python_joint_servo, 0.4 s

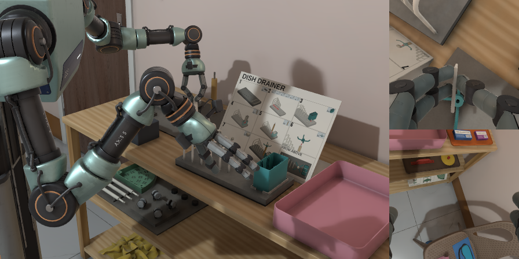R joints 8 14 137 6 -104 62, 505 -285 1112, 65 -10 -76, 41 -79 45, 126, tips 0 -75 146, 12 74 147, -12 74 147. L joints 11 55 72 77 -93 -28, 450 515 954, 6 -40 -92, -97 20 -15, 0, tips 0 9 145, 12 -7 147, -12 -7 147. Torso joints 810. Base. Camera 405 -1125 1606, 2 90 -43, 100 -2 1
right.servo_j([0.138, 0.240, 2.385, 0.111, -1.809, 1.074])
right.gripper.move(0.126)
right.move_thumb(0.000, -0.075, 0.146)
right.move_index(0.012, 0.074, 0.147)
right.move_middle(-0.012, 0.074, 0.147)
left.servo_j([0.190, 0.967, 1.252, 1.351, -1.615, -0.484])
left.gripper.move(0.000)
left.move_thumb(0.000, 0.009, 0.145)
left.move_index(0.012, -0.007, 0.147)
left.move_middle(-0.012, -0.007, 0.147)
torso.move(0.810)
base.move(0.000, 0.000, 0.000)

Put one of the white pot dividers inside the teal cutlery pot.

right.servo_j([0.137, 0.242, 2.387, 0.112, -1.809, 1.076])
left.servo_j([0.320, 0.783, 1.341, 1.209, -1.636, -0.129])
left.move_thumb(0.000, -0.003, 0.140)
left.move_index(0.012, 0.003, 0.143)
left.move_middle(-0.012, 0.003, 0.143)
